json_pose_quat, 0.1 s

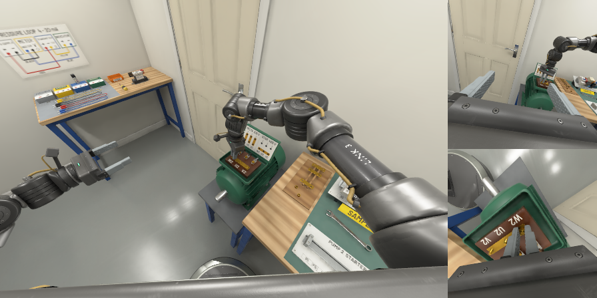R 616 -74 74, 0 0 -100, 95 31 0, 12. L 490 348 263, 71 -71 -7, -70 -71 5, 110. Camera 129 -3 658, 68 -3 -74, -4 -100 0
{"right": {"position": [0.616, -0.074, 0.074], "rotation": [0.003, -0.587, -0.810, 0.000], "gripper": 0.012}, "left": {"position": [0.490, 0.348, 0.263], "rotation": [0.275, 0.682, -0.264, 0.624], "gripper": 0.110}}

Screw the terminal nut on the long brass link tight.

{"right": {"position": [0.617, -0.076, 0.074], "rotation": [0.003, -0.779, -0.627, -0.001], "gripper": 0.000}, "left": {"position": [0.490, 0.348, 0.262], "rotation": [0.274, 0.682, -0.264, 0.624]}}
